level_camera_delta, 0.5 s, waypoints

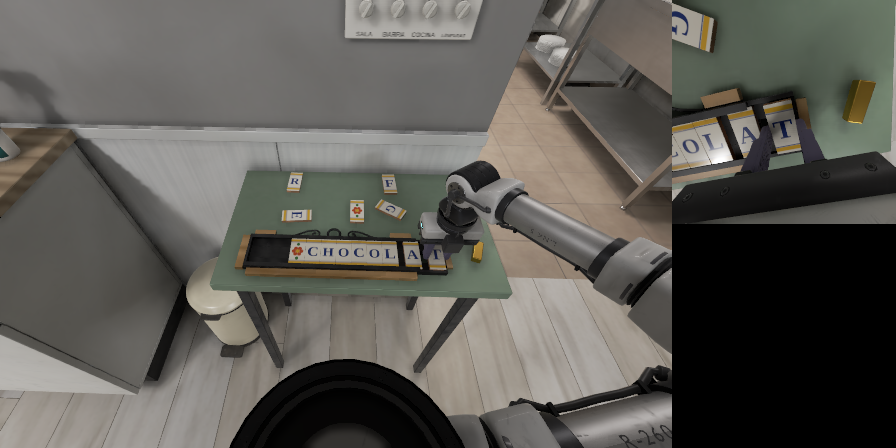R 224 568 391, 1 100 8, 100 0 -3, 34. Camera 594, 0 77 64, 100 0 0

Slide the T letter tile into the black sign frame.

R467507502491500500489
